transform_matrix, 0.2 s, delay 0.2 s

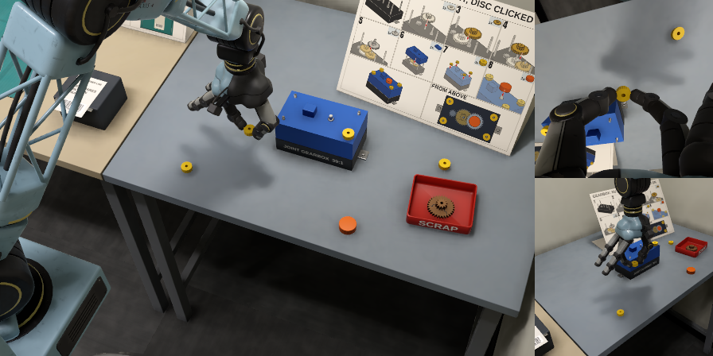R 609 -191 132, 0 0 -100, 25 97 0, 19, tips 0 -23 175, 30 125 157, 0 19 178, -30 126 156. Base. Camera -259 -683 1291, 52 28 -80, 39 -92 -6
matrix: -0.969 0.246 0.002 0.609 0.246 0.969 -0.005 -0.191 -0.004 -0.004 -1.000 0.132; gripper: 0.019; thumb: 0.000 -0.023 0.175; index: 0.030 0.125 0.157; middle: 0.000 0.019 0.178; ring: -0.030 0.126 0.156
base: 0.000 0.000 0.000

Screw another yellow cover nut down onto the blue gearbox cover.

matrix: -0.878 -0.478 -0.004 0.663 -0.478 0.878 0.000 -0.210 0.003 0.002 -1.000 0.166; gripper: 0.005; thumb: 0.000 -0.014 0.172; index: 0.030 0.127 0.155; middle: 0.000 0.005 0.173
